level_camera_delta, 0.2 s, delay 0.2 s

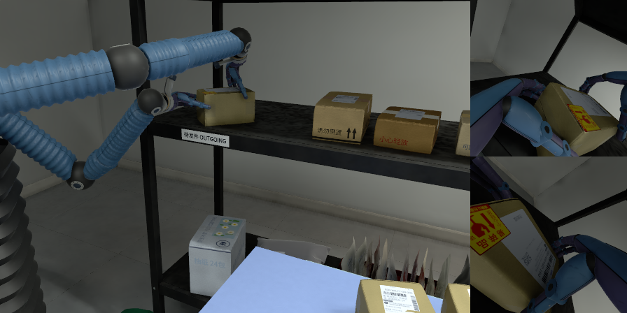R 16 280 1516, 24 96 17, -33 -8 94, 116, tips 13 -30 137, 22 112 142, 5 113 142, -12 113 137. L -118 315 1468, 91 26 32, 33 1 -94, 116, tips 15 29 138, 23 -113 141, 6 -113 141, -11 -113 136. Camera 731, 0 34 94, 100 -1 0

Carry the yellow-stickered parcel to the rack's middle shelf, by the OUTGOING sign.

R497496500500500500500t500497499i500502499m500502499r500502499 L495501501499499500499t500500500i500498499m500499499r500497499
